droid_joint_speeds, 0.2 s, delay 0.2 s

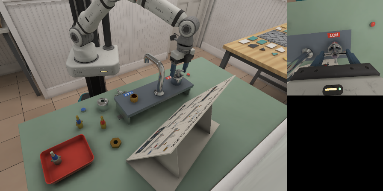R joints -51 40 69 0 70 26, 467 505 960, 0 0 -100, -42 91 0, 71. Torso joints 421. Camera 1096 201 1414, -72 15 -68, 16 99 5

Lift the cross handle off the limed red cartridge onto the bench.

[-0.04, -0.24, 0.17, 0.00, 0.07, 0.04, 0.38, 0.000]
